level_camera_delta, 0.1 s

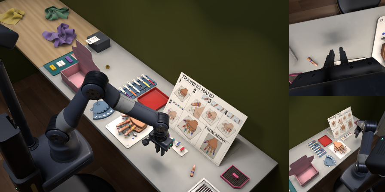R 67 1357 935, 1 100 0, -75 1 66, 19. Base. Camera 1444, -1 72 70, 100 1 0

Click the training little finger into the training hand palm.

R502500499500505500510
